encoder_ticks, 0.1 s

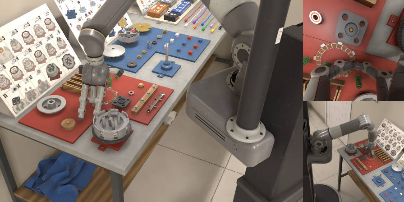R joints 1 59 34 97 -55 46 -91, 562 241 18, -4 3 -100, -70 71 6, 0, tips 0 -12 158, 30 128 153, 0 8 160, -30 117 164. Torso joints 872. Base. Camera -438 689 862, 65 -45 -61, -57 -82 1
2062,2717,2434,3154,1418,2571,1009,0,0,-12,158,30,128,153,0,8,160,-30,117,164,872,0,0,2048

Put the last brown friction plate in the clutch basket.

2028,2702,2405,3173,1393,2544,1068,0,0,-10,157,30,118,163,0,6,159,-30,117,163,871,0,0,2048
